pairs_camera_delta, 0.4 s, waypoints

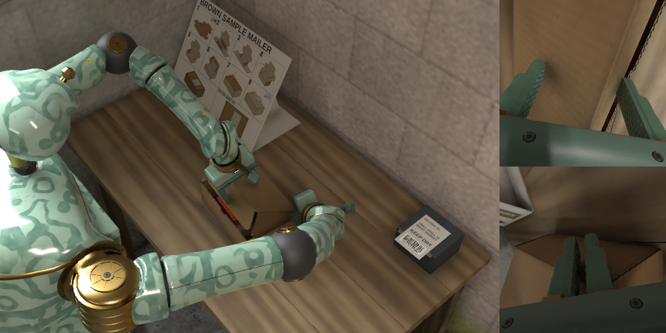R 124 100 1538, -21 -12 97, 39 90 20, 8. L -23 56 1487, 21 55 81, -81 56 -17, 72. Base. Camera 1283, -4 -67 -74

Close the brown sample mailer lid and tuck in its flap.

R: position x=-2 y=+1 z=+1 rotation rx=+0.1 ry=-0.2 rz=+0.1 grip=+1 | L: position x=+4 y=+1 z=+2 rotation rx=+0.1 ry=+0.3 rz=-0.3 grip=-1
